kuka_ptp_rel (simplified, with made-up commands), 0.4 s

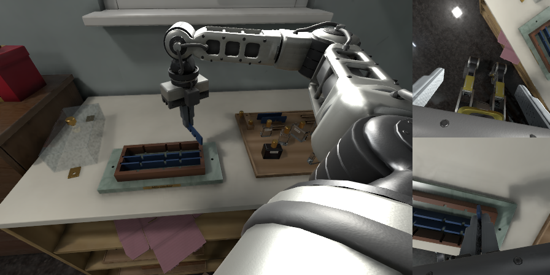R joints 95 66 -91 106 -88 93 53, 421 -319 118, 0 0 -100, -23 -97 0, 4. L joints 148 26 -110 91 140 -99 59, 360 99 379, 0 0 -100, 0 -100 0, 110. Torso joints 297. Base. Head -46 42. Camera 98 -60 426, 52 -53 -67, -72 -70 0

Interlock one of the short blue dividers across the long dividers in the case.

R: PTP_REL {A1 -0.52, A2 -17.27, A3 -1.55, A4 -8.67, A5 0.06, A6 -2.29, A7 29.89}
R: GRIP(0.0)
L: PTP_REL {A1 0.02, A2 -0.12, A3 0.02, A4 -0.19, A5 0.05, A6 -0.11, A7 -0.03}
